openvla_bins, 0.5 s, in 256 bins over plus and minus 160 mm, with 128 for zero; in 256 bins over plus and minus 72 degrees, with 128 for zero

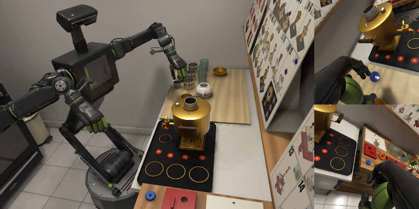R -231 106 909, 12 82 56, 83 23 -51, 8, tips 17 31 106, 18 64 108, 7 43 74, -10 41 66, -22 39 60. L 115 -141 1271, 13 82 56, -57 -40 72, 41, tips 15 -19 124, 24 -74 125, 6 -75 125, -10 -40 66, -22 -40 59. Base. Camera 827, -12 -82 -56

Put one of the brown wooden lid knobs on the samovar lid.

128 128 128 128 128 128 20 128 128 128 128 128 128 128 128 128 128 128 128 128 128 128 137 97 217 123 98 107 108 128 128 128 128 128 128 128 128 128 128 128 128 128 128 128 128 128 128
